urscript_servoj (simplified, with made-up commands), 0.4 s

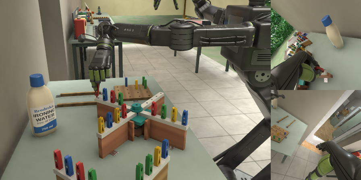R joints 103 81 -49 114 -86 107 -147, 352 -383 383, 0 0 -100, 100 0 0, 96, tips 15 -12 123, 21 106 124, 4 106 125, -13 107 122, -28 104 102. L joints 88 3 -86 30 46 -102 102, 660 217 134, -1 7 -100, -17 -98 -7, 0, tips 21 -35 124, 21 -55 126, 7 -45 63, -10 -43 56, -22 -41 51. Torso joints 425. Base. Camera 506 1062 464, 1 -93 -38, -100 -1 0
right: servoj([1.7954, 1.4070, -0.8538, 1.9890, -1.5072, 1.8735, -2.5738])
right: rq_move(0)
right: set_thumb([0.015, -0.012, 0.123])
right: set_index([0.021, 0.106, 0.124])
right: set_middle([0.004, 0.106, 0.125])
right: set_ring([-0.013, 0.107, 0.122])
right: set_little([-0.028, 0.104, 0.102])
left: servoj([1.5335, 0.0584, -1.4934, 0.5256, 0.7988, -1.7857, 1.7815])
left: rq_move(255)
left: set_thumb([0.021, -0.035, 0.124])
left: set_index([0.021, -0.055, 0.126])
left: set_middle([0.007, -0.045, 0.063])
left: set_ring([-0.010, -0.043, 0.056])
left: set_little([-0.022, -0.041, 0.051])
set_torso([0.425])
set_base([0.000, 0.000, 0.0000])

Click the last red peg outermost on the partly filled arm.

right: servoj([1.7924, 1.4100, -0.8548, 1.9920, -1.5070, 1.8695, -2.5736])
left: servoj([1.5339, 0.2391, -1.4933, 0.8571, 0.8342, -1.7273, 1.7205])
left: rq_move(254)
left: set_thumb([0.019, -0.047, 0.120])
left: set_index([0.018, -0.043, 0.121])
left: set_middle([0.007, -0.045, 0.064])
left: set_ring([-0.010, -0.044, 0.056])
left: set_little([-0.021, -0.041, 0.052])
set_torso([0.427])
set_base([0.000, 0.000, 0.0003])
